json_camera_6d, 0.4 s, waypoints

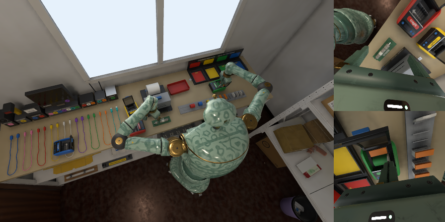R 494 -243 1417, -3 46 89, 31 85 -43, 3. L -102 45 1150, -3 46 89, -73 -61 30, 110. Base. Camera 2043, 3 -45 -89
{"right": {"position": [0.494, -0.243, 1.417], "rotation": [0.952, -0.257, 0.168, 0.305, 0.849, -0.432], "gripper": 0.003}, "left": {"position": [-0.102, 0.045, 1.150], "rotation": [-0.683, 0.637, -0.357, -0.730, -0.615, 0.298], "gripper": 0.110}, "base": [0.000, 0.000, 0.000]}

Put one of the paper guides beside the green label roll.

{"right": {"position": [0.492, -0.234, 1.436], "rotation": [0.952, -0.256, 0.169, 0.305, 0.850, -0.430], "gripper": 0.000}, "left": {"position": [-0.102, 0.045, 1.150], "rotation": [-0.683, 0.638, -0.357, -0.730, -0.615, 0.298], "gripper": 0.110}, "base": [0.000, 0.000, 0.000]}
